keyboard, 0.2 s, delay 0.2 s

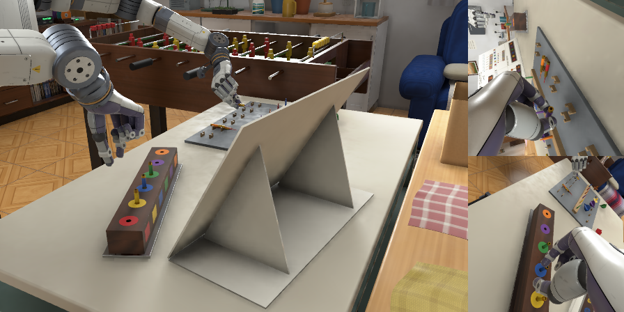R -217 314 739, 0 100 0, 30 0 95, 10, tips 15 29 124, 15 64 125, 6 43 74, -10 40 66, -22 39 60. L 7 397 1330, 63 71 -32, 46 -1 89, 0, tips 15 -38 125, 16 -56 126, 6 -44 68, -10 -41 60, -21 -40 55. Base. Camera 448, 0 40 92, 100 0 0

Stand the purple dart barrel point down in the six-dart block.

R> x1 L> a1 r2 s3
